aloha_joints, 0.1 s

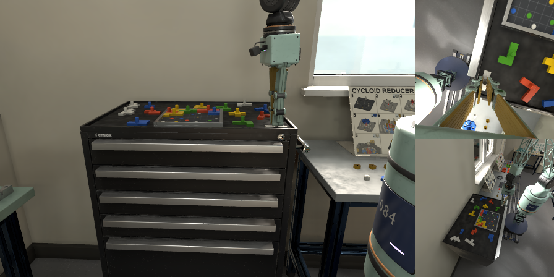R joints 56 29 142 -14 11 -49, 279 -393 37, -5 -1 -100, 12 -99 0, 11. Torso joints 217. Base. Camera 454 425 232, 5 -95 -31, -100 -5 0
[0.972, 0.507, 2.477, -0.248, 0.189, -0.850, 0.06, 0.217, 0.000, 0.000, 0.000]

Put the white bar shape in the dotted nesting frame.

[0.972, 0.496, 2.475, -0.235, 0.200, -0.863, 0.00, 0.217, 0.000, 0.000, 0.000]
